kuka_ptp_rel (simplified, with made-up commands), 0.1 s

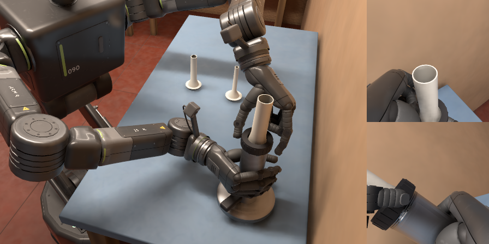R joints 102 11 -111 88 -7 -72 -158, 699 57 112, 73 68 0, 68 -73 0, 12, tips 15 17 123, 22 48 124, 4 41 122, -12 47 122, -28 58 109. L joints 120 30 -92 86 74 -59 89, 664 36 192, 13 -53 -84, -97 -24 0, 45, tips 15 -5 125, 15 -87 126, 6 -44 74, -10 -41 64, -21 -39 59. Torso joints 150. Base. Camera 885 -382 663, -52 51 -68, 71 71 -1

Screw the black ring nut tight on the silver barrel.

R: PTP_REL {A1 -0.63, A2 -2.09, A3 0.67, A4 -2.03, A5 1.67, A6 -4.11, A7 -0.94}
R: GRIP(0.0)
L: PTP_REL {A1 1.33, A2 -2.40, A3 -1.50, A4 0.49, A5 -2.67, A6 -5.47, A7 9.92}
L: GRIP(44.3)
L: SET_ring({ring_x 0.1, ring_y 0.4, ring_z 1.1})
